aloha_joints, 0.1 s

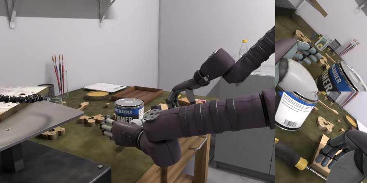R joints -92 78 -38 99 -29 17 101, 472 283 58, 10 0 -99, 99 -2 10, 41, tips 15 14 140, 21 69 141, 4 70 140, -12 71 136, -27 73 121. L joints -86 -77 -104 81 8 38 -24, 581 489 81, 47 -88 -11, -88 -47 0, 114, tips 15 24 137, 21 -109 141, 4 -109 140, -13 -110 136, -28 -111 118. Torso joints 475. Camera 140 1182 391, 49 -84 -25, -86 -50 0
[-1.494, -1.346, -1.809, 1.415, 0.141, 0.655, -0.417, 1.00, 0.015, 0.024, 0.137, 0.021, -0.109, 0.141, 0.004, -0.109, 0.140, -0.013, -0.110, 0.136, -0.028, -0.111, 0.118, -1.597, 1.361, -0.670, 1.735, -0.510, 0.305, 1.761, 0.35, 0.015, 0.014, 0.140, 0.021, 0.069, 0.141, 0.004, 0.070, 0.140, -0.012, 0.071, 0.136, -0.027, 0.073, 0.121, 0.475]

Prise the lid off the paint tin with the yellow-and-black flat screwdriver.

[-1.499, -1.350, -1.810, 1.419, 0.141, 0.645, -0.420, 1.00, 0.015, 0.024, 0.137, 0.021, -0.109, 0.141, 0.004, -0.109, 0.141, -0.013, -0.110, 0.136, -0.028, -0.111, 0.118, -1.586, 1.363, -0.662, 1.712, -0.514, 0.318, 1.756, 0.36, 0.015, 0.013, 0.140, 0.021, 0.071, 0.141, 0.004, 0.070, 0.141, -0.012, 0.072, 0.136, -0.027, 0.074, 0.121, 0.475]
